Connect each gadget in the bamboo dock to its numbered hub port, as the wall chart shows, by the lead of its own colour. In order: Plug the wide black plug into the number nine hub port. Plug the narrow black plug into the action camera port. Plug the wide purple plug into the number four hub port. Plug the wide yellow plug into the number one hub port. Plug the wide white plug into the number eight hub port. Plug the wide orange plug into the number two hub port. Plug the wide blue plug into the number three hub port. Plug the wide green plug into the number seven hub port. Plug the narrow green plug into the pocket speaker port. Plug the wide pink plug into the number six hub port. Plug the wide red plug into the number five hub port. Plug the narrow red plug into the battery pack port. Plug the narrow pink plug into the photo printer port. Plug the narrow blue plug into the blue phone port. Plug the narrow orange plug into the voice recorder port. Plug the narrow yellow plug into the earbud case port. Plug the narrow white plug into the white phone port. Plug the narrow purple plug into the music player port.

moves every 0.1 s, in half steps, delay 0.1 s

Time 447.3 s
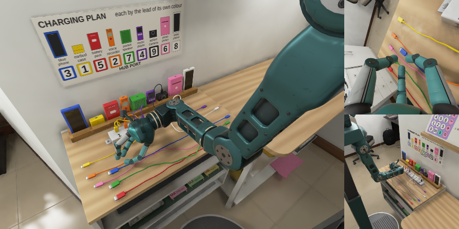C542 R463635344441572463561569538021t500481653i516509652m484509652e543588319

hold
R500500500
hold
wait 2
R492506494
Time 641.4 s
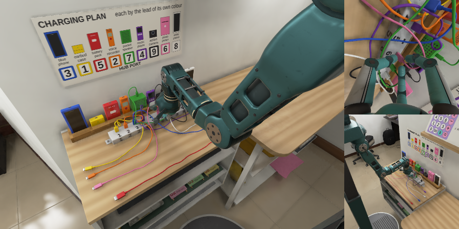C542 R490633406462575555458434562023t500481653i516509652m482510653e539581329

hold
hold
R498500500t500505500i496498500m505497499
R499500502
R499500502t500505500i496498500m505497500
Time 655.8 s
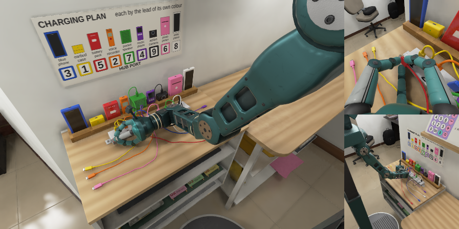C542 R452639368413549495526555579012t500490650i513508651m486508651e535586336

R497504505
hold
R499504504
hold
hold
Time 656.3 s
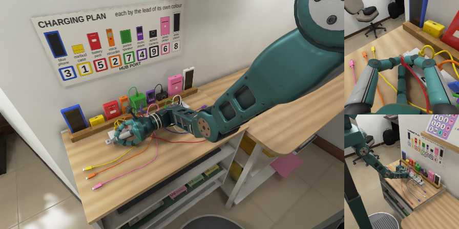C542 R452639368413549495526555580011t500490650i513508651m486508651e534585337

Rt500499500i495497498m505497497
R497506505t500498500i496498498m504498498
Rt500498501i497498499m503498499
R497506505t500498501i498499499m502499499
Rt500498501
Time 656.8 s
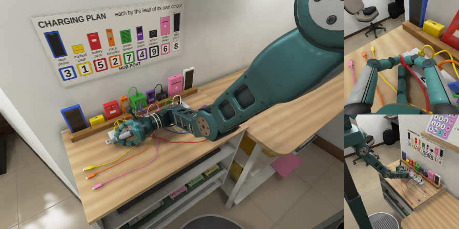C542 R451640368413549495526555580013t500488650i513508651m486508651e534585338

R497504505i498499500
Rm502499500
hold
Ri498499499
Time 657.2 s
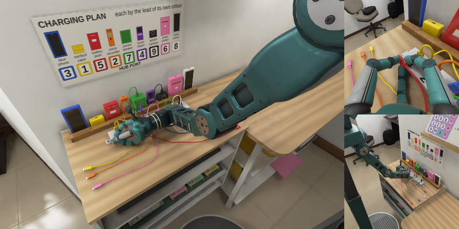C542 R451640369413549495527555579015t500486651i514508652m485509652e533584339

Rm502499499
Rt500499501
hold
hold
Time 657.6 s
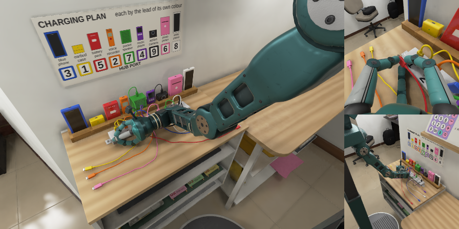C542 R451640369413549495527555579016t500485652i514508652m485509652e533584339

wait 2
Rt500506497i491495496m510495496
Rt500515491i480489487m520488487
Rt500523485i470483477m530483477
Rt500518488i470483476m530482476
Rt500511493i470483476
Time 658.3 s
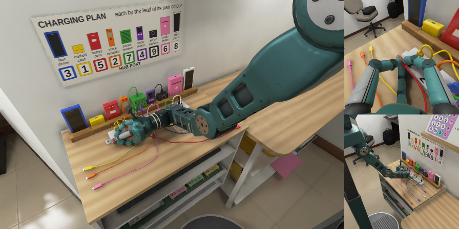C542 R451640369413549495527555579006t500496646i512507651m486508651e533584339

Rt500509495m530483476
Ri470483475m531483476
Ri469483475m531483476
R500500500i469483475m531483476
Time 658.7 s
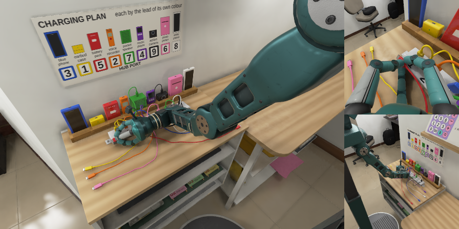C542 R451640369413549495526555580005t500497645i512507651m487508651e533584339

R501498498
R501496498t500508496i469484475m531484476
R503494495t500507496i469484475m531484476
R504492493i468484475m532484476
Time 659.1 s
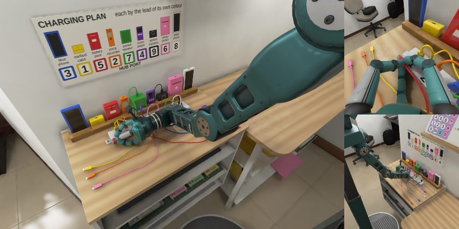C542 R451640369413549496527555579005t500498645i512507651m487508651e534585338

R504492493i468484474m532484475
R503494495i468484474m532484475
Ri468484474m532485475
Ri468485474m532485475
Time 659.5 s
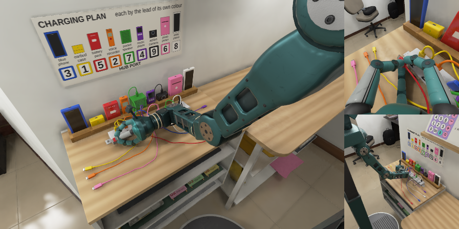C542 R452638367413549496527554580005t500498645i512507651m487508651e536586335

Ri468485474m532485475
Rt500506496i467485474m533485475
Ri467485474m533485475
Ri467485474m533486475
Rt500506497i467485474m533486475
Ri467486473m533486475
R500494500i467486473m533486474
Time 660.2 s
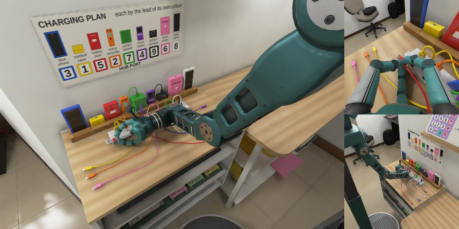C542 R452638367413549495527555579005t500498645i512507651m487508651e536586335

R500482500i466486473m533486474e501484498
R500470500t500505497i466486473m534486474e500466500
R500464500i466486472m534486474e500458500
R500472500i466486472m534486474e500468500
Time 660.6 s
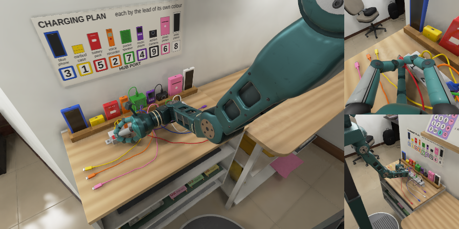C542 R452633367413549496527555579005t500498646i512507651m487508651e536583334

R500486500i466486472m534486474e500484500
Rt500504498i466486472m534486474e501496498
Ri466486472m534486473
Ri466486472m534486473
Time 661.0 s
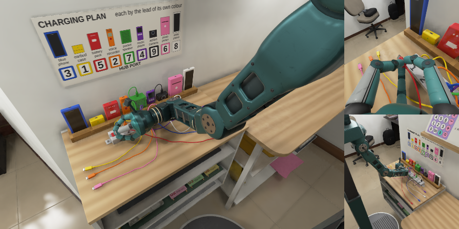C542 R452631367413549496527554579005t500497646i512507651m487508651e536579335

Ri466486472m535486473
R502498500502500500500t500503498i466486472m535487473
R506486499507496496500i465486472m534487474
R510472498515490494500t500503499i466486472m534487474
R519462501523486492500i466487472m534487473
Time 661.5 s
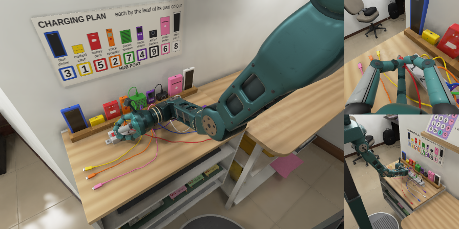C542 R453630367414550496526552581005t500497646i512507651m487508651e537580333

R531456507532484488500t500503499i466487472m535487473
R543458516541484483500i465487472m535487473
R555464523548486479500i466487472m534487474
R561474530552486476500t500502499i466487472m534488474
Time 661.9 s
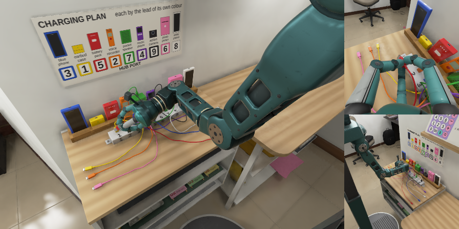C542 R459621369419559499521529593005t500497646i512507651m487508651e541582328

R560486534552488476500i466487473m534488474
R557496539551488475500i466487472m535488473
R556502539551488473500t500502500i466487473m535488474
R554508540550486471500i466487473m535488474
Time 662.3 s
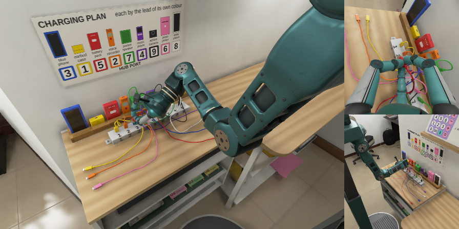C542 R473618377430569518513488598005t500497646i512507651m487508651e544583325

R547514540548484469500t500501500i466488473m535488474
R540520537545482466500i465487472m535488474
R532524535540478463500i465487472m535488473
R523526533533476461500i465488472m535488473
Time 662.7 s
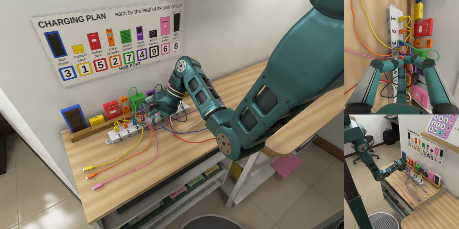C542 R484621386444574536494453588005t500497646i512507651m487508651e544584323

R514526531527478460500i466488472m535488474
R505524526520480464500i465488472m535489474
R497522521513484470500t500500501i465488473m535488474
R490518519509490477500i465488473m535489474
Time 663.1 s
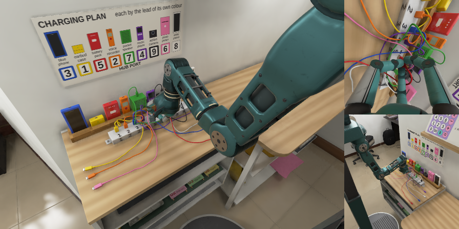C542 R488627393458580544465441573005t500497646i512507651m487508651e540583325

R488514518504496484500t500513492i470483477m531482477
R482512519502498491500t500513491
R477512522
R478510520t500512492i469482476m531482476
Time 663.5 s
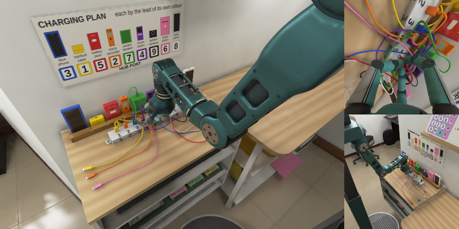C542 R486630397466583545454444568004t500498646i512507651m487508651e535581330

R484506517
R490502509
Ri469482475
hold
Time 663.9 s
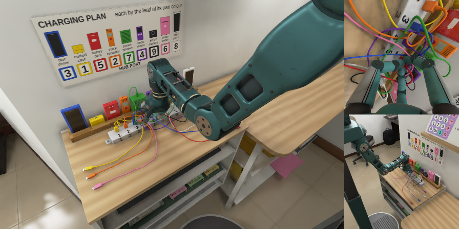C542 R482632400466583545454444569004t500498646i512507651m487508651e532579333

R500500500
hold
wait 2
R500504500
R500510500
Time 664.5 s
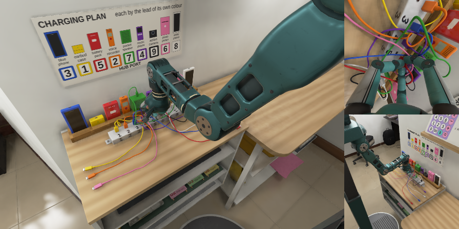C542 R482632400466583545454444568004t500498646i512507651m487508651e532579333

R500512500
R500510502
R500508500
R500508500
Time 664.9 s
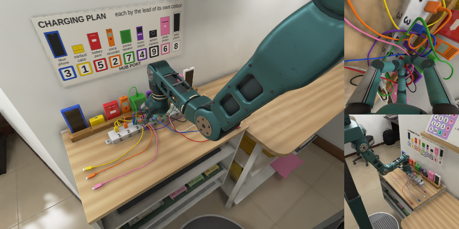C542 R482634401466583545454444568004t500498646i512507651m487508651e532579333

R500508500
R500506500
R500506500
R500506500t500506496
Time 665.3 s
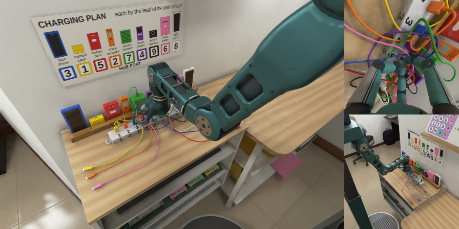C542 R482635401466583545454444568005t500504642i512507651m487508651e532579333

Ri468482475
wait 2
R500504500498500500500
R500506500
hold
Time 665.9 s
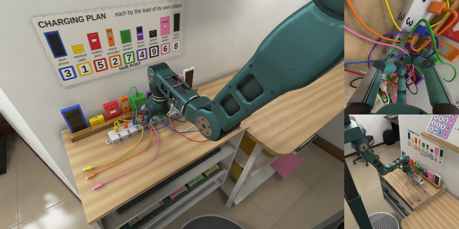C542 R482636400466583545454444568006t500504642i512507652m487508651e532579333

R502504500
hold
hold
R500506500498500499500
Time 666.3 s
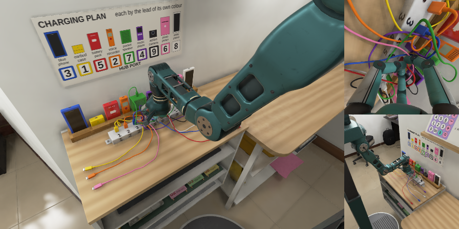C542 R482636400466583545454444569006t500504642i512507652m487508651e532579333

R500508500
R500510500
R500512500
hold
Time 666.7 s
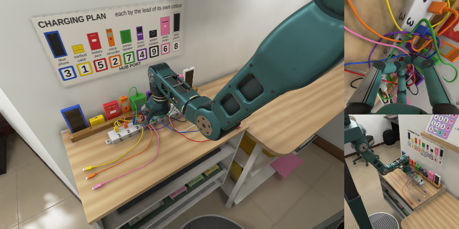C542 R482636400466583545454444569006t500504642i512507651m487508651e532579334

hold
hold
R500512500
R500514500
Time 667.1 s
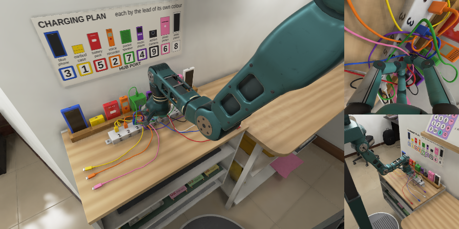C542 R482636401466583545454444569006t500504642i512507651m487508651e532579334

R500516498
R501518498
R501520498
R502522500
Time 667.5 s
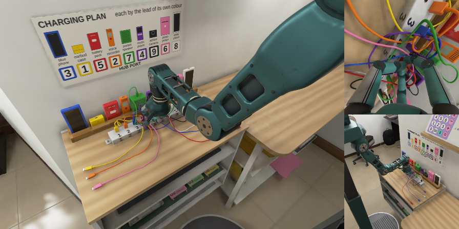C542 R482637400466582545454443568006t500505642i512507651m487508651e532579334

hold
R502520500t500504498m532482475
hold
R501520498
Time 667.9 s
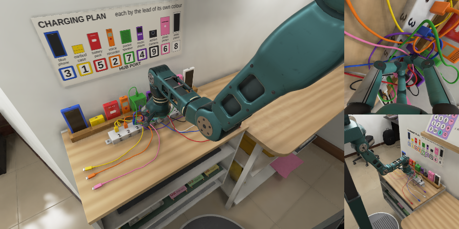C542 R482637400466582545454443568007t500506641i512507651m487508651e532579333

Rt500505498i467481474m533481475
R500512500t500504499i466480473m534481474
Ri465480473m534480474
Rt500504500i464479472m536479473
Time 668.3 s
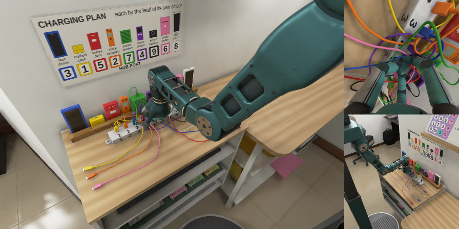C542 R482638400466582545454443568009t500511639i511506652m488507652e532579333

Rt500504500i462478470m537479471
Rt500504500i462478469m537478470
R499502502500500500500t500504499i461478467m538478468
Ri461477466
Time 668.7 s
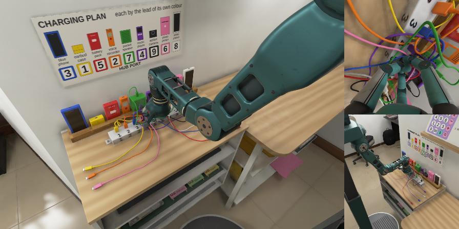C542 R482638400466582545454443568011t500516639i510506655m489506654e532579333

Ri460477466m539478467
Rt500501500
Rt500501500i460477465
Rt500502500i460477464m540477466
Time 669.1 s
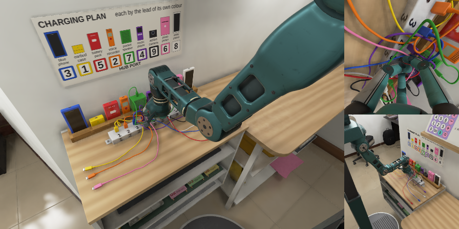C542 R482638400466582545454443568011t500518638i510506656m489506655e533579333

Ri459477464m540477465
hold
hold
Rt500501499i459476463
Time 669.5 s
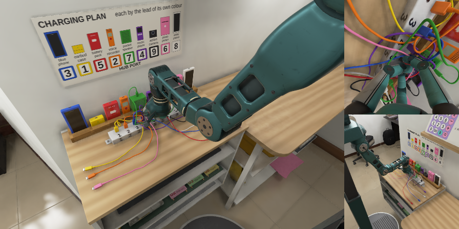C542 R482637400466582546454443568012t500520638i510506656m490506655e533579333

hold
hold
hold
hold
Rt500499500
